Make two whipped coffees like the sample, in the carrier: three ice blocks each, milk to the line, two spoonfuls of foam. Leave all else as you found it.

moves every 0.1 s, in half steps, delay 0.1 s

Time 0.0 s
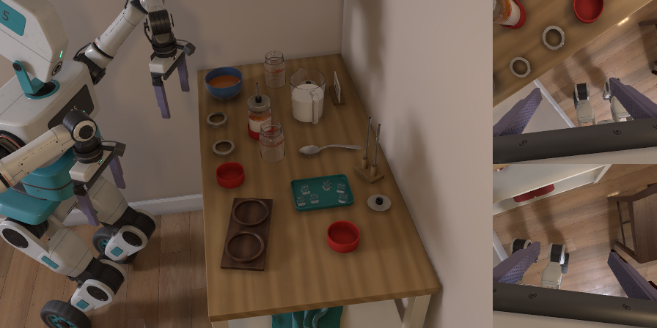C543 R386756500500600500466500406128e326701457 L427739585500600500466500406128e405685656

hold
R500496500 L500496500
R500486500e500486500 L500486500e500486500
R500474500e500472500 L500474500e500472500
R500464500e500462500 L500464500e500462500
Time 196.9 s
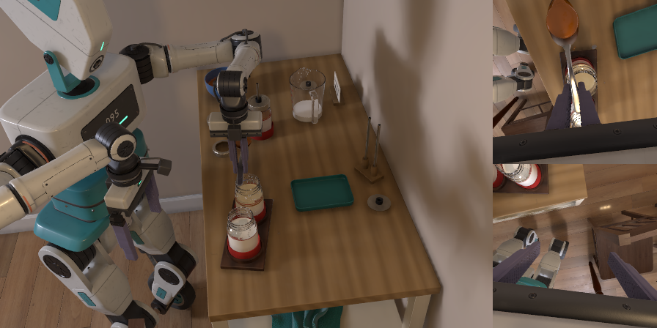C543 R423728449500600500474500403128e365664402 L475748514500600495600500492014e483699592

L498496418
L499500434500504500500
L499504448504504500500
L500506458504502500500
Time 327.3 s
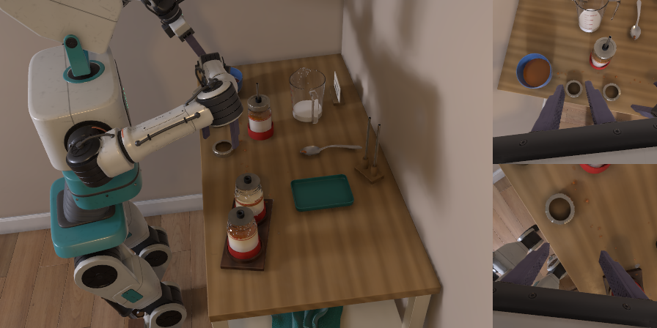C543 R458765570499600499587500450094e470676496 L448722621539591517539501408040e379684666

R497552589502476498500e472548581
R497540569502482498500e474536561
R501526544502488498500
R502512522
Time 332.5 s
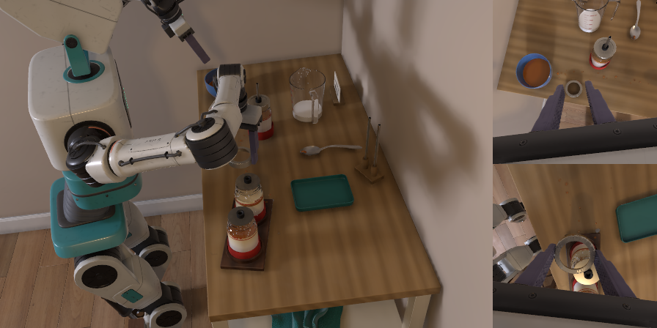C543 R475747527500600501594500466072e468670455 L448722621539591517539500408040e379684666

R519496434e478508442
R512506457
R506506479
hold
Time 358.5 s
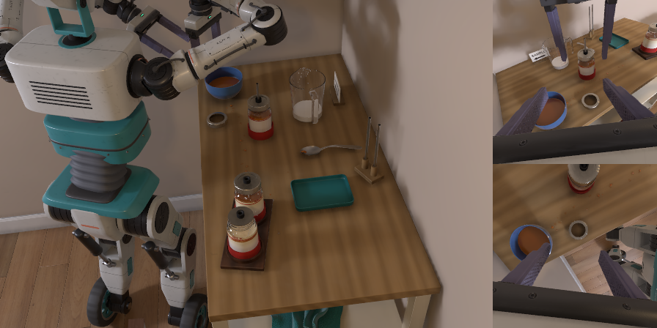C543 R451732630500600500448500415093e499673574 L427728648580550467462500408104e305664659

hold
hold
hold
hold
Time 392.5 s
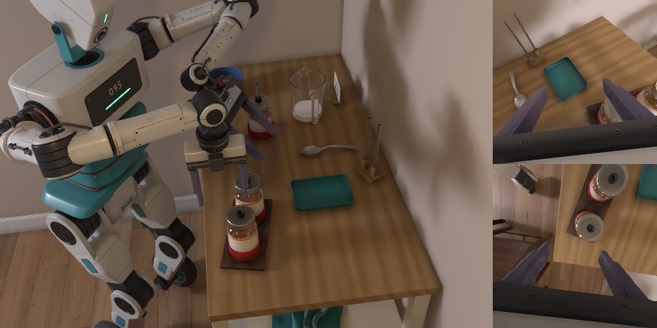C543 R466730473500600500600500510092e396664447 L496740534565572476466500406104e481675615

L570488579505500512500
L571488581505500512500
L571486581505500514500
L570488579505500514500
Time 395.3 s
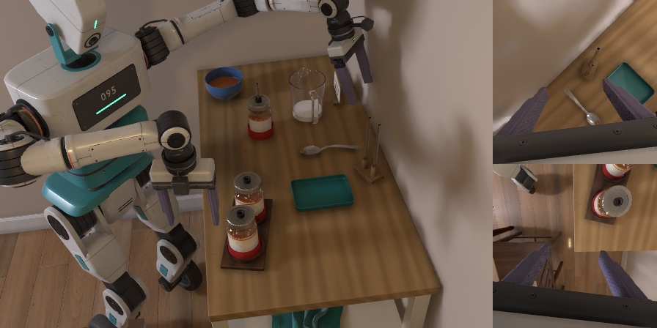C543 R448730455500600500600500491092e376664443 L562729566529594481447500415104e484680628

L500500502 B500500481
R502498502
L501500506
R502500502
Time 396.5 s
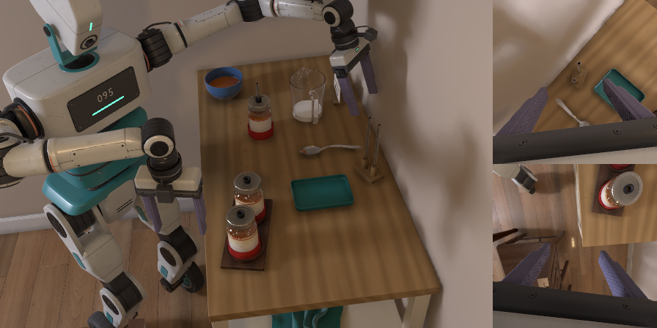C543 R443730452500600500599500486092e368664443 L562729557528594480443500418104e488680620

hold
L502512498500500500460
L506526497500500500460
L512544495500498500460
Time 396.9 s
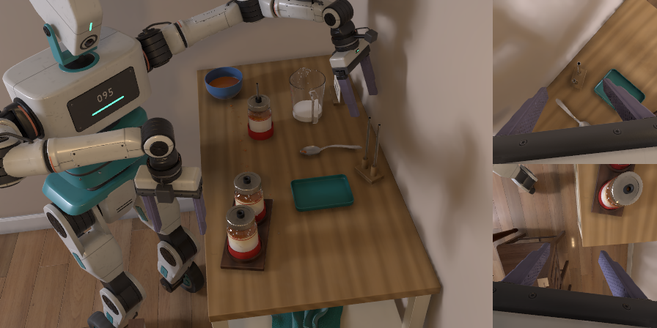C543 R443730452500600500599500486092e368664443 L563731557528594480443500418104e489680620

L515558492
L515560490
L515556488500500500460
L513542491500500500464
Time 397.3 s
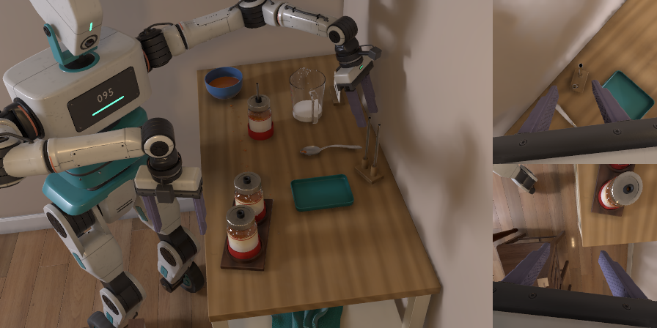C543 R443730452500600500599500486092e368664443 L566743555528594480443500418064e490684618

L509528493
L506514497
hold
hold
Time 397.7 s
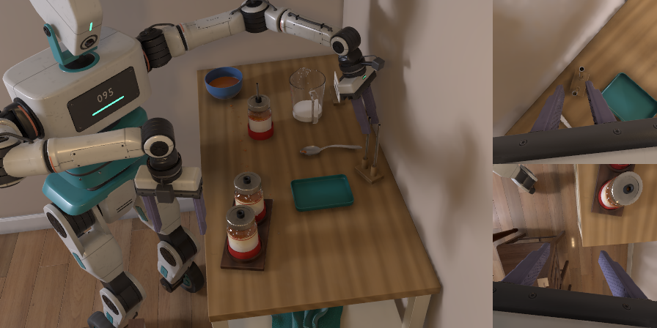C543 R443730452500600500599500486092e368664443 L568749554528594480443500418030e491686615

hold
hold
hold
hold
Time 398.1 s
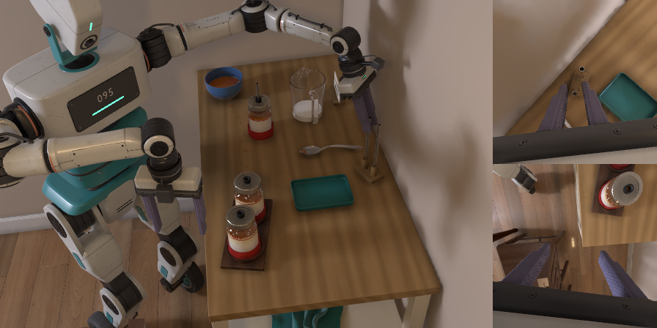C543 R443730452500600500599500486092e368664443 L568748554528594480443500418028e491686615

L498500500500500500496
hold
L500500500
L500500500500500500496
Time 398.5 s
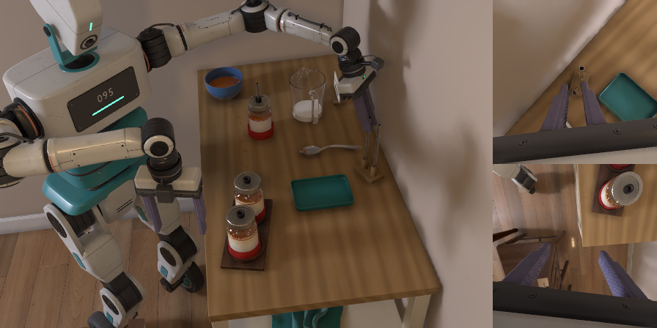C543 R443730452500600500599500486092e368664443 L567748554528594480443500418024e491686616

hold
L500500500500500500496
hold
L500500500500500500496
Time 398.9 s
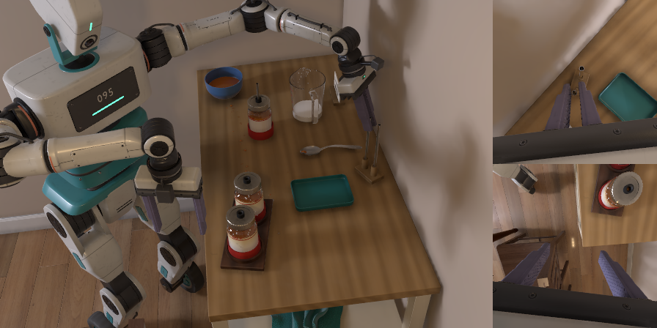C543 R443730452500600500599500486092e368664443 L567748554528594480443500418015e491686616

hold
L500500500500500500497
hold
L500500500500500500497
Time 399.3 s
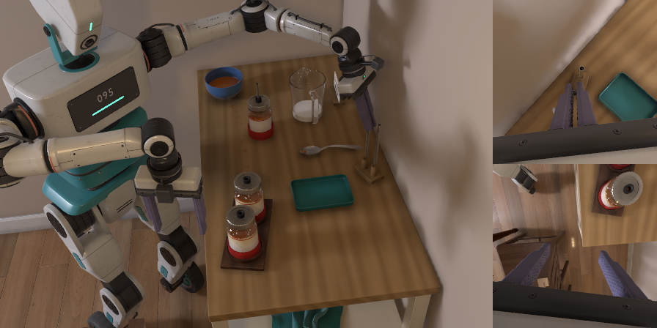C543 R443730452500600500599500486092e368664443 L567748554528594480443500418008e491686616

hold
hold
hold
hold
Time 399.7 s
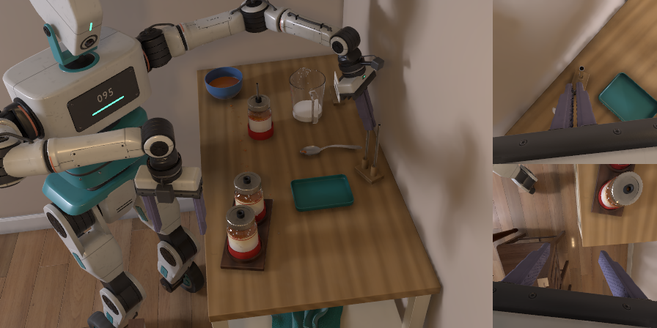C543 R443730452500600500599500486092e368664443 L567748554528594480443500418007e491686616

hold
L500482500
L500460500
L500432498e499470490
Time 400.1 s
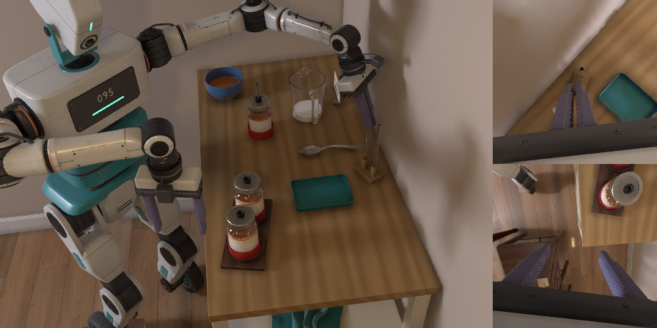C543 R443730452500600500599500486092e368664443 L567746554528594480443500418007e491686616

L498416498
L483420494
L466442485502500500500
L451460477
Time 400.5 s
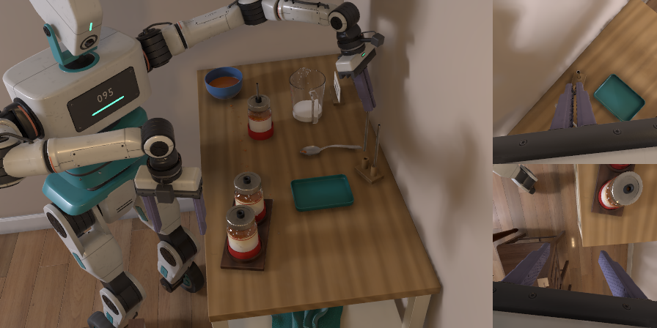C543 R443730452500600500599500486092e368664443 L565729553528594480443500418007e490680614

L439474472
L426478467
L416480460e491488515
L409480457e493484509
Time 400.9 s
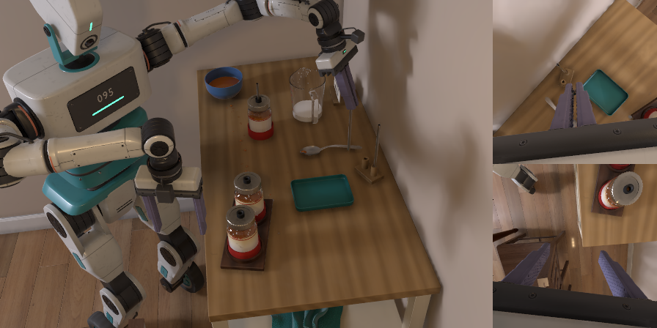C543 R443730452500600500599500486092e368664443 L550723546529594481443501418007e489678618

L407480457e496486502
L407478457e498484496
L407478457e499482488
L407478455e498480484
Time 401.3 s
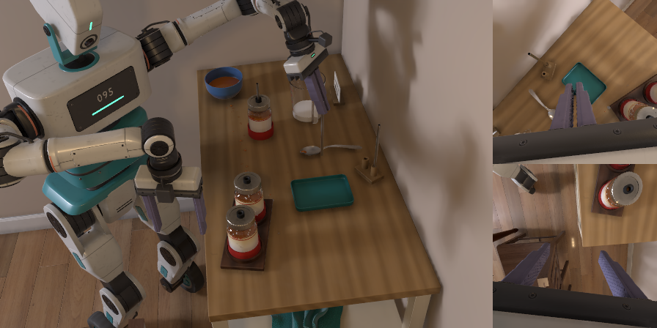C543 R443730452500600500599500486092e368664443 L530718537529594481443501418007e487674619

L407478455e500476476
L407478457e499474472
L407480457e499470466
L407480457e496468460
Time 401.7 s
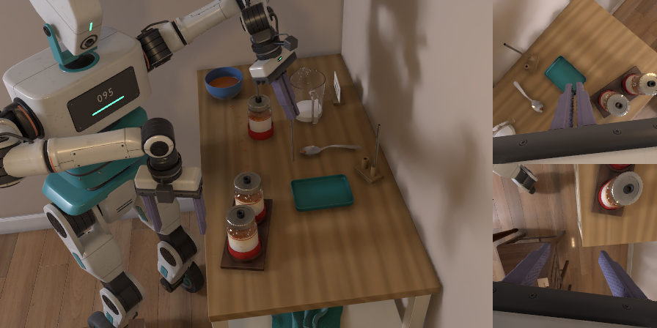C543 R443730452500600500599500486092e368664443 L509713527529594481443501418007e487669614

L407478457e494466456
L409480457e493466450
L413482459e491464451
L432490469
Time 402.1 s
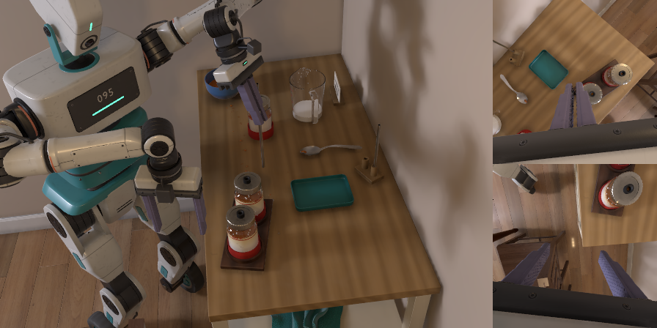C543 R443729452500600500599500486092e368664443 L489709518529594481443501418007e486661604

L458494480
L481498490
L494500497
hold
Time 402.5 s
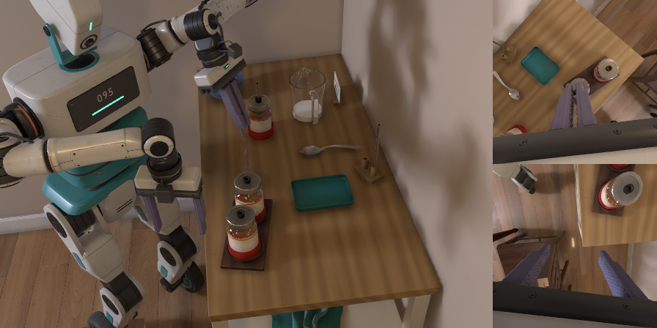C543 R443730452500600500599500486092e368664443 L480708514528594481443501418007e484657597

hold
hold
hold
hold
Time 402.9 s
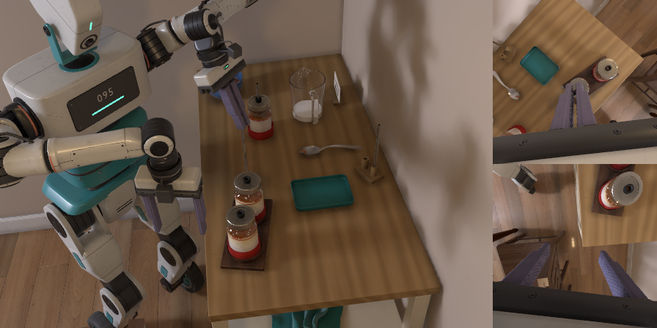C543 R443730452500600500599500486092e368664443 L480708514528594481443500418007e484657597

hold
hold
L500512498498500500500
L497524494
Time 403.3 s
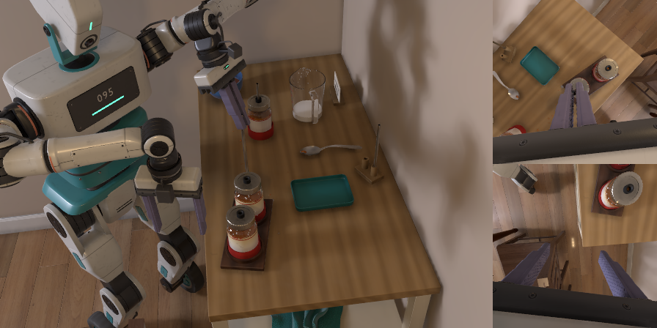C543 R443730452500600500599500486092e368664443 L480708514528594481443500418007e484657597

L500528496
L500524496
L500522498
L498522500
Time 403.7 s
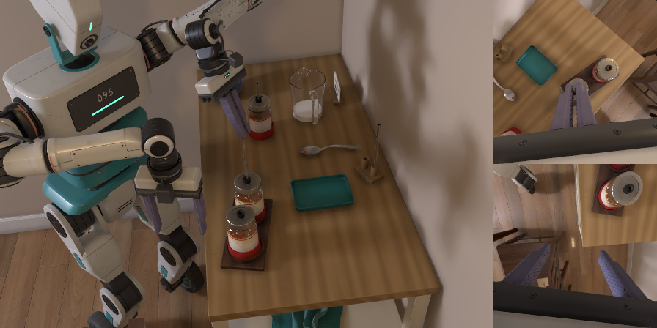C543 R443730452500600500599500486092e368664443 L480714513528594480443500418007e486659597

L500534500498500502500
L500548500
L500560500500500500500e506516499
L500562500
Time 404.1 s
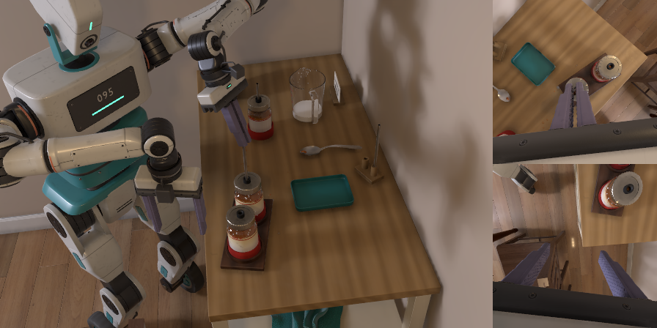C543 R443730452500600500599500486092e368664443 L480723513527594479443498418007e487663597

L500554500
L500542500
L500522500
hold
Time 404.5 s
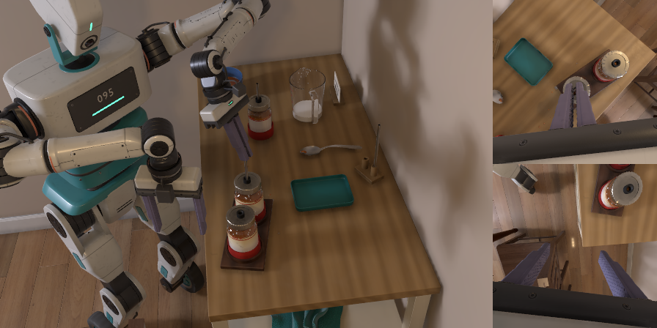C543 R443730452500600500599500486092e368664443 L480734513527594480443499418007e489667596

L500500500
hold
hold
hold
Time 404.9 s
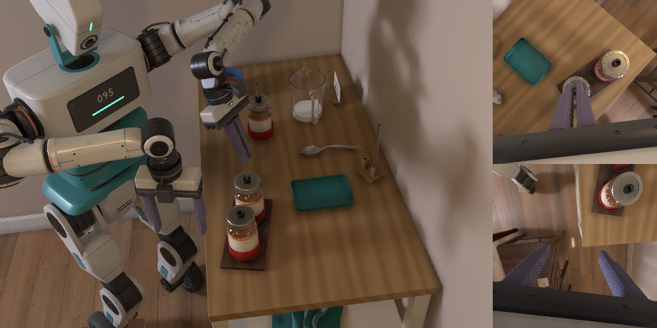C543 R443730452500600500599500486092e368664443 L480734513527594480443499418007e489667596

hold
L500502500
L500506500
L500510500
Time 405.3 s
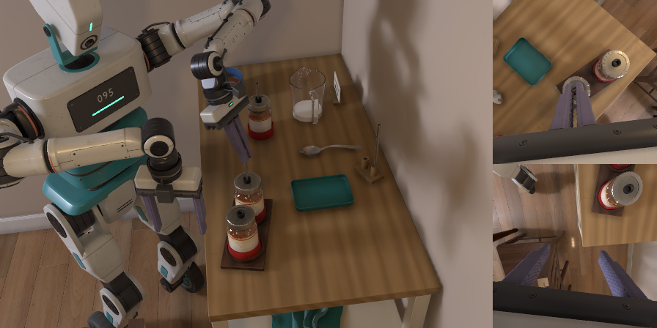C543 R443730452500600500599500486092e368664443 L480734513527594480443499418007e489667596

L500510500
L500510500
L500510500
L500510500
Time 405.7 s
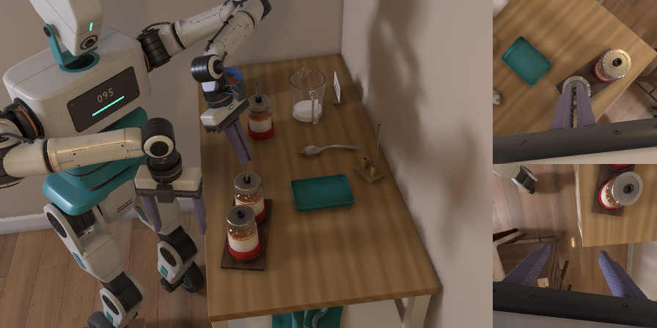C543 R443730452500600500599500486092e368664443 L480736513527594480443499418007e489668596

L500510500
L500510500
L500510500
L500510500
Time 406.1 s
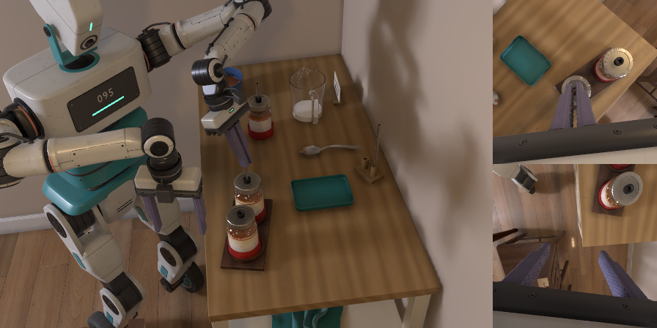C543 R443730452500600500599500486092e368664443 L480739513527594480443499418007e490669596

L500510500
L500510500
L500510500
L500510500
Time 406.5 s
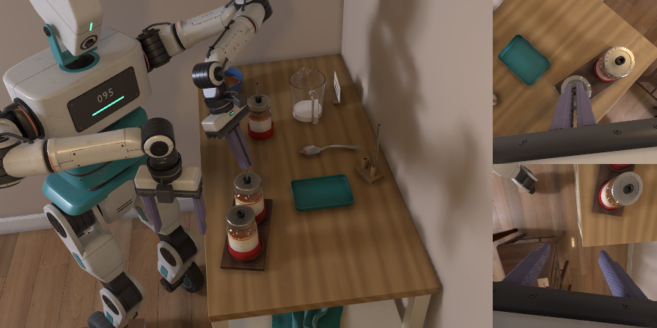C543 R443730452500600500599500486092e368664443 L480741513527594480443499418007e490670595

L500510500
L500510500
L500510500502500500500
L500510500
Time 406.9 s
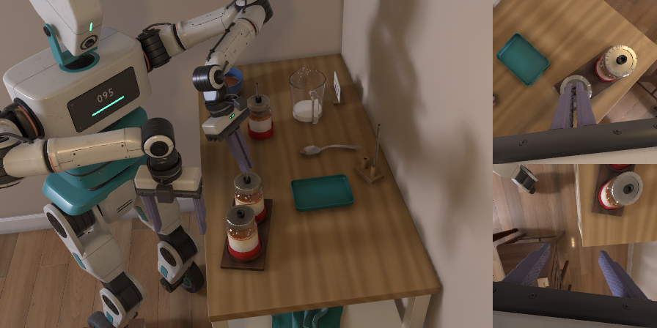C543 R443730452500600500599500486092e368664443 L480743513527594480443499418007e490671595

L500510500
L500512502
L500510500e500498500
L500508500e500498498
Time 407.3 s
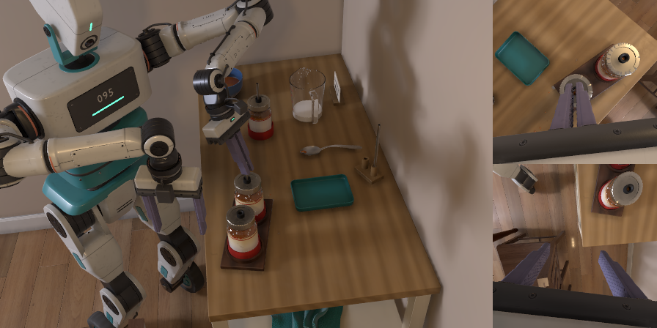C543 R443730452500600500599500486092e368664443 L480746513527594481443500418007e491672594

Le500498500
hold
hold
hold
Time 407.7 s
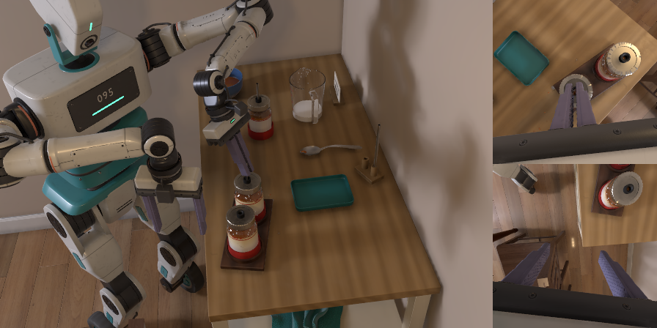C543 R443730452500600500599500486092e368664443 L480746513527594480443499418007e491671594

hold
L500500500500500500522
hold
hold
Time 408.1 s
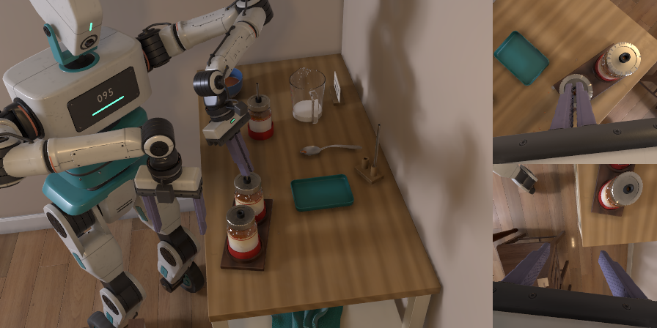C543 R443730452500600500599500486092e368664443 L480746513527594480443499418007e491671594

hold
hold
hold
hold
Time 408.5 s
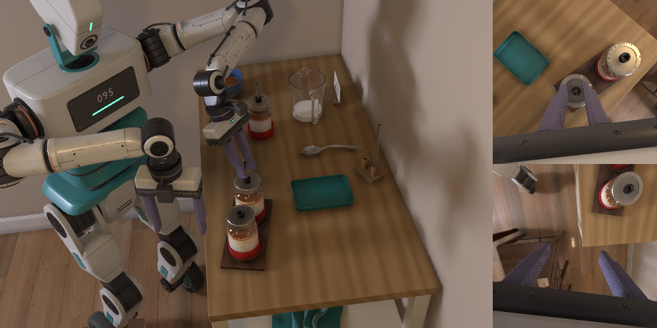C543 R443730452500600500599500486092e368664443 L480746513527594480443499418029e491671594

hold
hold
hold
L496484502
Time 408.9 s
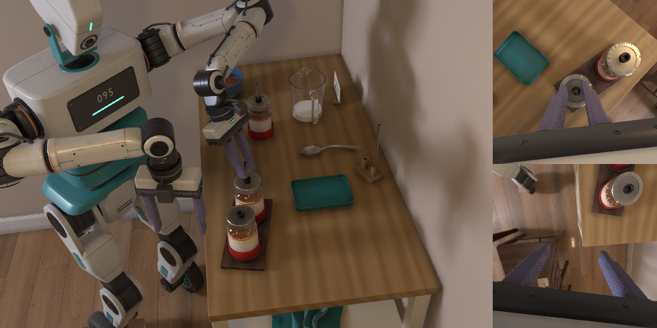C543 R443730452500600500599500486092e368664443 L480746513527594480443499418029e491671594

L491464507
L483444512
L484432516
L506444519500498498500
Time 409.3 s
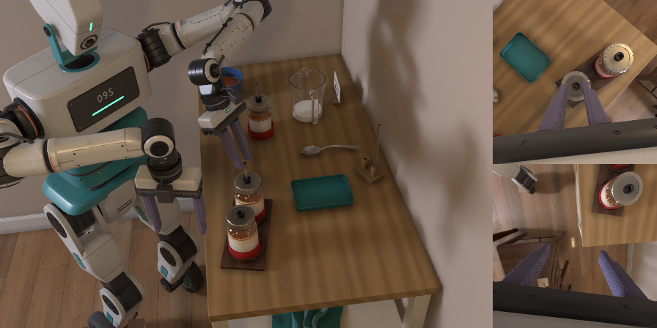C543 R443730452500600500599500486092e368664443 L477737515528594480443499418029e490669596

L532468523500496500500
L551484523500494500500
L559494522500494500500e498506536
L571498525502494500500
